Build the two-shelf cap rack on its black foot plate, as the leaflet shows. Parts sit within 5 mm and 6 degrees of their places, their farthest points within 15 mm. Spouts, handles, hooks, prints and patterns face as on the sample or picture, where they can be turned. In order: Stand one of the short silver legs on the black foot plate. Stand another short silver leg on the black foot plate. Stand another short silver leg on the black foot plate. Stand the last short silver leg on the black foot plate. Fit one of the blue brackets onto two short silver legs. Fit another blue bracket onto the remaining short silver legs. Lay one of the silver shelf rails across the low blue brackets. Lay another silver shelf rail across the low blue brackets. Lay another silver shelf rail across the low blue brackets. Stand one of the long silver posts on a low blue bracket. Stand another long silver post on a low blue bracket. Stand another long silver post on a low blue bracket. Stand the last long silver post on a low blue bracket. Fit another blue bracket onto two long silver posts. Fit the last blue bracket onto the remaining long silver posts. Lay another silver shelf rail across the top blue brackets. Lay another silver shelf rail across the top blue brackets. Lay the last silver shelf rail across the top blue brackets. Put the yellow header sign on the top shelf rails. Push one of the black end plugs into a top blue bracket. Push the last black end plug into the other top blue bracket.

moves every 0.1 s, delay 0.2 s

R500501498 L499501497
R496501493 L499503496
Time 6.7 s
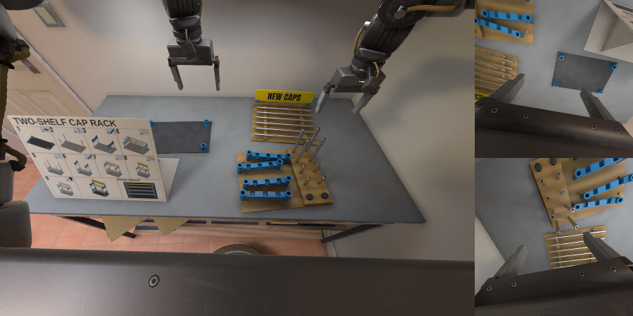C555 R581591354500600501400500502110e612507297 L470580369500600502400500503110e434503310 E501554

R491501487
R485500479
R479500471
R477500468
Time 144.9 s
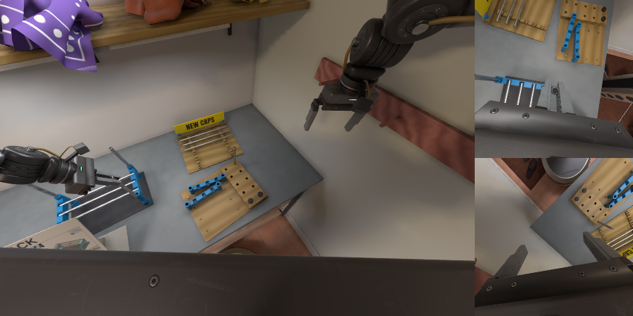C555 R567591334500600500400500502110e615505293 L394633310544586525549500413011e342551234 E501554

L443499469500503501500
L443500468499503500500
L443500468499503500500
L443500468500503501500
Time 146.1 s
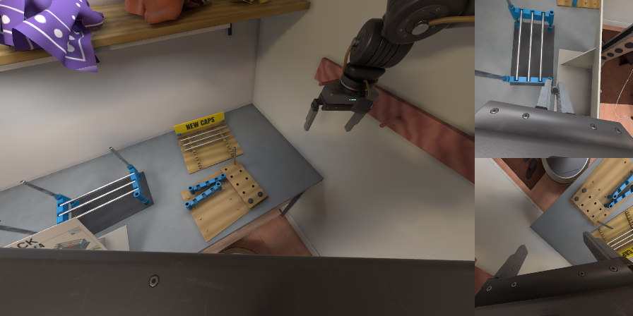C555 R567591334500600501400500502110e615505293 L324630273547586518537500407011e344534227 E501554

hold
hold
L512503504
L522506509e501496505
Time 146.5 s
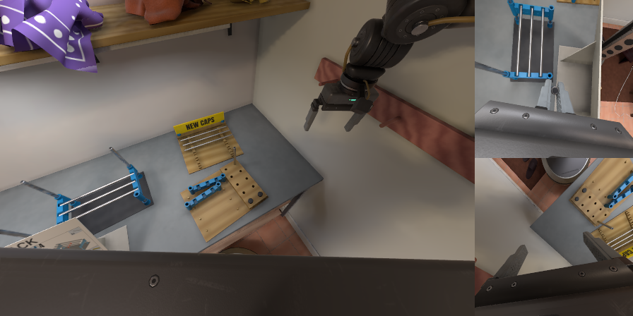C555 R567591334500600501400500502110e615505293 L321631272547587518536500407011e344535229 E501554

L525510511501500500500e501496506
L522513508e500501509
L514516504e498508512
L505517500e497512512
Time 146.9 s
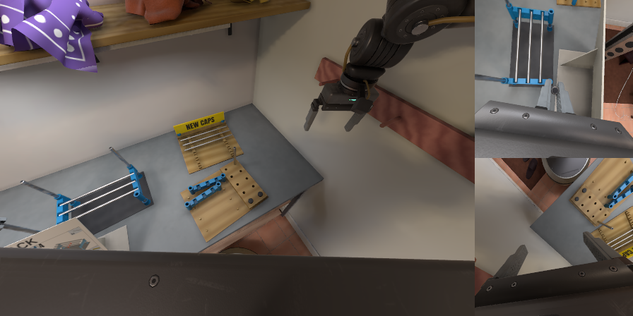C555 R567591334500600500400500502110e615505293 L328633276547587518536500407011e344532228 E501554

L500518498
L499517497
L500517498
L500517498
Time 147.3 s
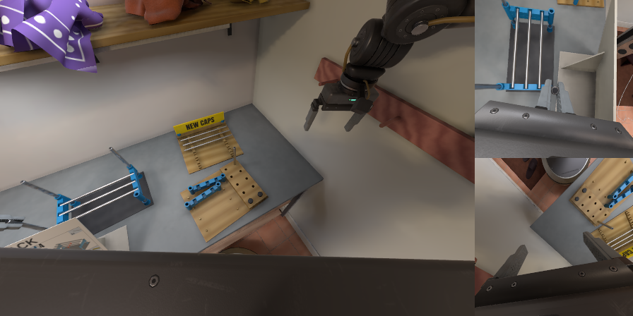C555 R567591334500600501400500502110e614505293 L331639277547586518537500407011e343535230 E501554

L500510498
L500503498
hold
hold
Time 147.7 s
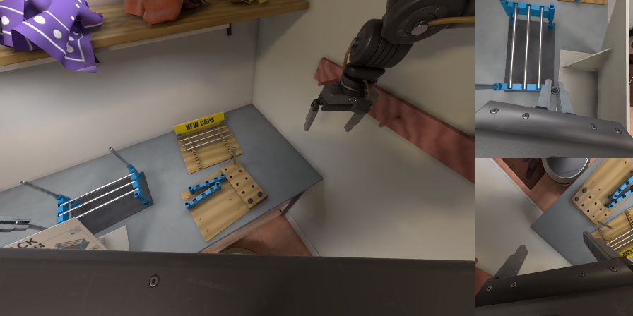C555 R567591334500600501400500502110e614505293 L330644278547586519537500407011e342539231 E501554

hold
L500502497
L500503497500500501523
hold
hold
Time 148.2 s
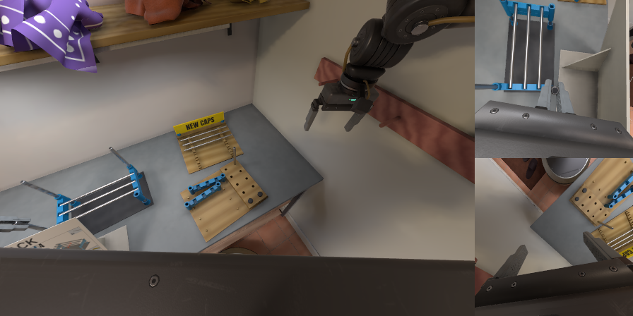C555 R567591334500600500400500502110e614505293 L331644278547586518537500407011e343538231 E501554

L500502497
hold
hold
L502498497
